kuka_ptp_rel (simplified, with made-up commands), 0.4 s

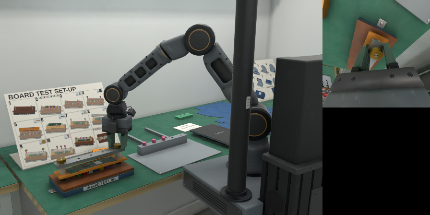R joints -51 28 101 0 51 95, 351 362 905, 0 1 -100, -70 -72 0, 36. Torso joints 452. Base. Camera -693 756 1322, 85 -47 -25, -48 -88 -1

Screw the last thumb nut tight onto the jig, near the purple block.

PTP_REL {A1 0.00, A2 0.15, A3 -0.20, A4 0.14, A5 0.24, A6 -50.26}
